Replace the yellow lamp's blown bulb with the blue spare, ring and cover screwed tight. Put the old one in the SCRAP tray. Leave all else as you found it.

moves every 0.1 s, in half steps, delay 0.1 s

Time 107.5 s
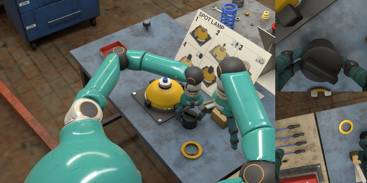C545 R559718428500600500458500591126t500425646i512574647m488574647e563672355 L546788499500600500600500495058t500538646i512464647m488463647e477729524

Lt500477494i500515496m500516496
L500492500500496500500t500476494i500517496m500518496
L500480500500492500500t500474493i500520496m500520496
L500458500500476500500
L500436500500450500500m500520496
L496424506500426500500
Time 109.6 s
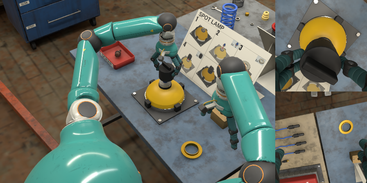C545 R559718428500600500458500591126t500425646i512574647m488574647e563673355 L522752534500600500407500537055t500536645i512464646m488464647e450709527

hold
L500500500
hold
L500502500500498500500
L500506500500496500500
L500514500500494500500
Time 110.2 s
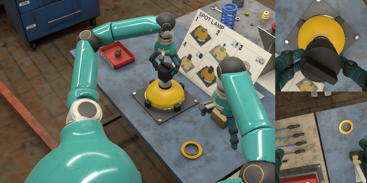C545 R559718428500600500458500591126t500425646i512574647m488574647e563673355 L521753535500600500405500530055t500536645i512464646m488464647e449709527

L500522500500494500500
L498528501500494500500
L500530500
L500530500
L500526500
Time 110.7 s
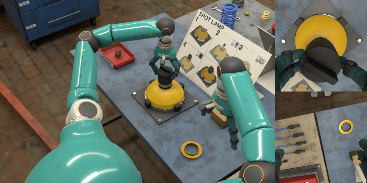C545 R559718428500600500458500591126t500425646i512574647m488574647e563673355 L521759535500600500403500525055t500536645i512464646m488464647e448711527

L500522500
L500516500
L500512500
L500508500e499492498
L500504500e499492498
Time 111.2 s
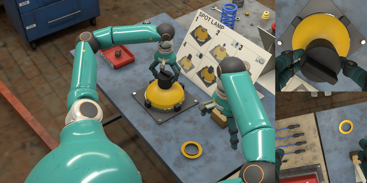C545 R559718428500600500458500591126t500425646i512574647m488574647e563673355 L521764535500600500403500525055t500536645i512464646m488464647e448712527

hold
hold
hold
L500502500499546498500
L500502500502592499500
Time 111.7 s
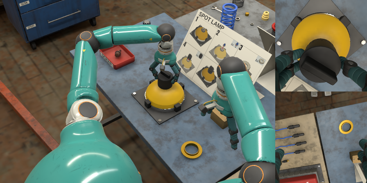C545 R559718428500600500458500591126t500425646i512574647m488574647e563673355 L521765535500600500404500530055t500536645i512464646m488464647e448711527

L500502500502606499500
L500502500500608500500
L500502500500610500500
L500502500500610500500
L500502500500610500500
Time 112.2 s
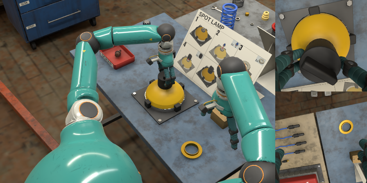C545 R559718428500600500458500591126t500425646i512574647m488574647e563673355 L522765535500600500474500597055t500536645i512464646m488464647e448712527

L499502498502610499500
L499502498502608499500e497496499
L499502498500610500500
L499502498500610500500
L499502498502610499500
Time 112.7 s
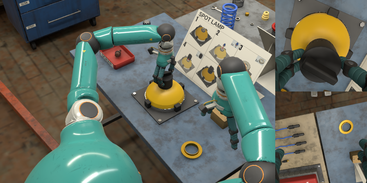C545 R559718428499600500458500591126t500425646i512574647m488574647e563673355 L522765535500600500570500572055t500536645i512464646m488464647e448712527

L499502498502608499500
L497502499503610501500
L497502499503610501500
L497504499502610499500e497494499
L497502499502608499500
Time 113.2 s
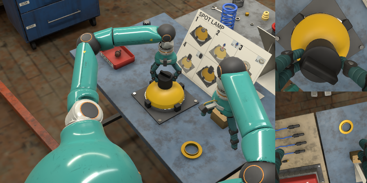C545 R559718428499600500458500591126t500425646i512574647m488574647e563673355 L522765535500600500597500477055t500536645i512464646m488464646e448713527

L497502499502608499500
L497504499500610500500
L496504502500610500500
L496502502502610499500
L496502502502610499500
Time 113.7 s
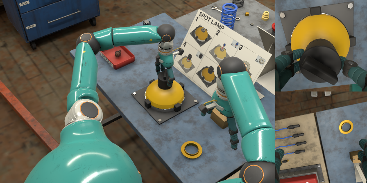C545 R559718428499600500458500591126t500425646i512574647m488574647e563673355 L522765535500600500531500405055t500536645i512464646m488464646e448713527

L496504502503610501500
L498504501503610501500e502496499
L498502501502608499500
L499502503502608499500
L499504503502610499500
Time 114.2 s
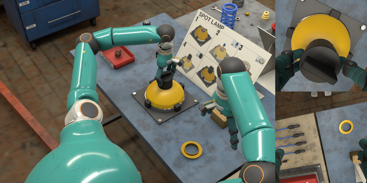C545 R559718428499600500458500591126t500425646i512574647m488574647e563673355 L522765535500600500434500425055t500536645i512464647m488464647e448713527

L499502503502602499500
L499502503502562499500
L499502503502524499500
hold
hold
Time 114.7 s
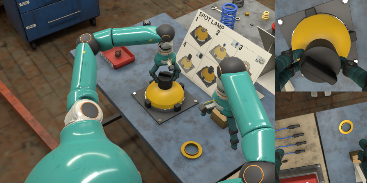C545 R559718428500600500458500591126t500425646i512574647m488574647e563673355 L521765535500600500403500475055t500536645i512464647m488464647e448714528

L500502500500498500500t500481496i500515497m500516497
Lt500494499i500505499m500505499
Lt500501500i500499500m500499500
Lt500502500i500498500m500498500
Lt500503500i500497500m500497500
Lt500504500i500496500m500496500
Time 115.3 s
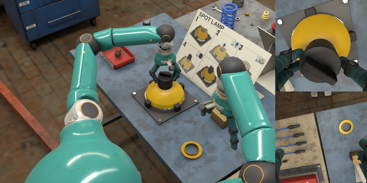C545 R559718428500600500458500591126t500425646i512574647m488574647e563673355 L521765535500600500403500475060t500538645i512462646m488461647e448714528

Lt500506500i500495500m500495500
Lt500504500i500497500m500497500
Lm500499500
Lt500501501
L501500502500492500500
L500500500500456500500
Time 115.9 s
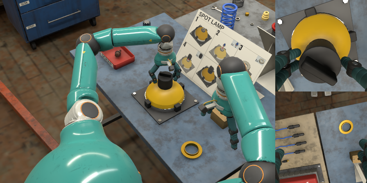C545 R559718428500600500458500591126t500425646i512574647m488574647e563673355 L521766535500600500403500474069t500543645i512457647m488457647e448714528

L500500500500416500500
L500500500498398501500
L500500500497394499500
L502500499499394498500e499490498
L500500500500392500500
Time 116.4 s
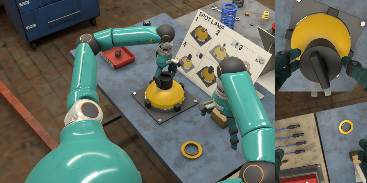C545 R559718428500600500458500591126t500425646i512574647m488574647e563673355 L521766535500600500445500417070t500544646i512457647m488457647e448714528

L500498500498394501500
L502500499498394501500
L502500499497394499500
L500500500499394498500
L500498500500392500500
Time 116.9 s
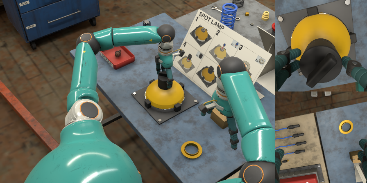C545 R559718428500600500458500591126t500425646i512574647m488574647e563673355 L522766535500600500541500409070t500544646i512457647m488457647e448713527

L500498500498392501500
L500500500498394501500
L500500500498394501500e502496499
L500500500498394501500
L501498502500394500500
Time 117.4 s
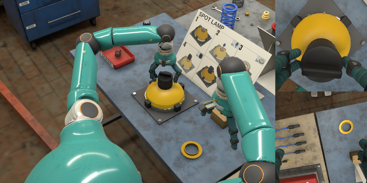C545 R559718428500600500458500591126t500425646i512574647m488574647e563673355 L522765535500600500599500486070t500544646i512457647m488457647e448713527

L500500500500392500500
L500500500497394499500
L500500500497392499500e499490498
L500500500498400501500
L500498500500438500500
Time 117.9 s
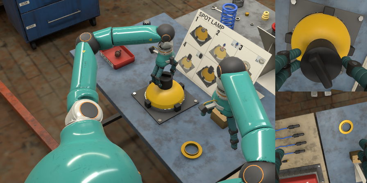C545 R559718428500600500458500591126t500425646i512574647m488574647e563673355 L522765535500600500565500576070t500544646i512457647m488457647e448712527

hold
L500500500500498500500
hold
Lt500496500i500504500m500504500
Lt500488500i500512500m500512500
Lm500512500
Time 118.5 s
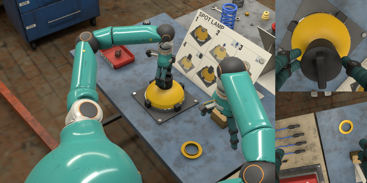C545 R559718428500600500458500591126t500425646i512574647m488574647e563673355 L522765535500600500541500591066t500542646i512459647m488459647e448711527

Lt500494499i500504500m500504500
Lt500486497i500509499m500508499
Lt500477494i500516497m500515497
L500500500500506500500t500476493i500517496m500517496
L500500500500542500500t500474493i500521496m500520496
L500500500502580499500
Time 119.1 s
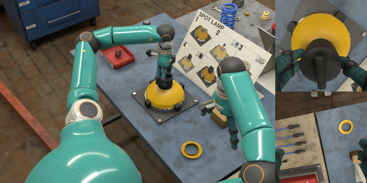C545 R559718428500600500458500591126t500425646i512574647m488574647e563673355 L522765535500600500547500588055t500537645i512464647m488464646e448712527

L499500498502596499500i500520496m500520496
L499500498503598501500
L499500498503600501500
L499500498502600499500
L499500498502602499500
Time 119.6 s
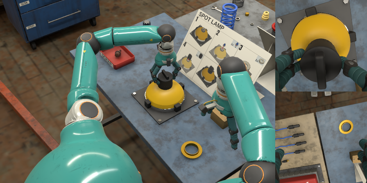C545 R559718428499600500458500591126t500425646i512574647m488574647e563673355 L522765535500600500598500518055t500537645i512465647m488465646e448713527

L499500498502600499500
L499500498500600500500
L497500499500600500500e497496499
L497500499502600499500
L497500499502602499500
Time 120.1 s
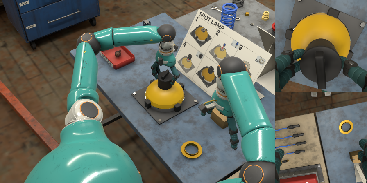C545 R559718428500600500458500591126t500425646i512574647m488574647e563673355 L522765535500600500572500431055t500537645i512464647m488465647e448713527

L497500499500602500500
L497500499500600500500
L497500499502600499500
L497500499502600499500
L498500501500598500500e497496499
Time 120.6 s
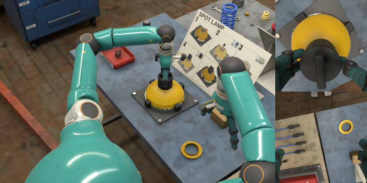C545 R559718428499600500458500591126t500425646i512574647m488574647e563673355 L522766535500600501485501401055t500537645i512464647m488464647e448714528

L498500501500598500500
L498500501502600499500
L498500501502594499500
L498500501500560500500
L498500501500522500500
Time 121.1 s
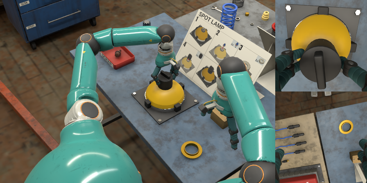C545 R559718428499600500458500591126t500425646i512574647m488574647e563673355 L522766535500600500415500448055t500536645i512464647m488464647e448714528

hold
hold
Lt500487497i500511498m500510498
Lt500501500i500501500m500501500
Lt500502500i500499500m500499500
Lt500503500i500498500m500497500
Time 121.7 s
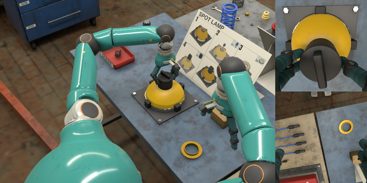C545 R559718428500600500458500591126t500425646i512574647m488574647e563673355 L521766535500600500413500450058t500538645i512463647m488464647e448714528

Lt500503500i500497500m500496500
Lt500507500i500493500m500492500
Li500493500m500493500
Li500495500m500495500
Li500498500
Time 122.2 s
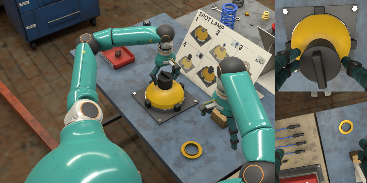C545 R559718428500600500458500591126t500425646i512574647m488574647e563673355 L521766535500600500412500452072t500545645i512456647m488456647e448714528

hold
L500494500
L500484500
L500464500
L499438498
L492422488500496500500
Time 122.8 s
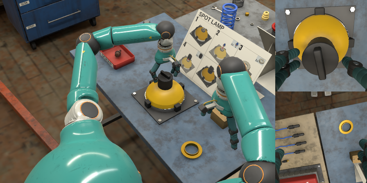C545 R559718428500600500458500591126t500425646i512574647m488574647e563673355 L521760535500600500412500452074t500546645i512455647m488455647e448713527

L477418471500488500500
L459426451500480500500
L441440433498472501500
L442460435499472503500
L457474452499480503500
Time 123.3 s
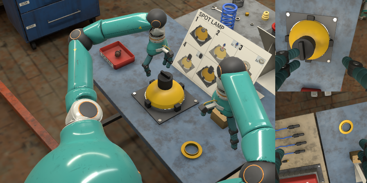C545 R559718428499600500458500591126t500425646i512574647m488574647e563673355 L511741523501600500422501437074t500546645i512455647m488455647e442707526

L475486472498488501500
hold
hold
hold
hold
